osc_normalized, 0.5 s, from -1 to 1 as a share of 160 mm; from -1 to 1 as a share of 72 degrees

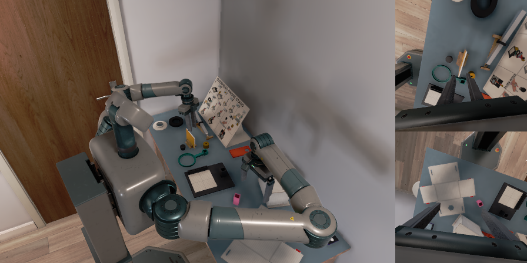R 489 -184 272, 0 0 -100, 0 100 0, 128. L 561 416 153, 2 -16 -99, 94 34 -4, 32. Base. Camera -147 -739 1317, 41 63 -66, 83 -56 -2

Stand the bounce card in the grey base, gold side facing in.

[0.000, 0.002, 0.000, 0.000, 0.000, 0.000, -1.00, 0.005, 0.099, -0.120, -0.029, -0.021, -0.245, 0.50, 0.000, 0.000, 0.000]
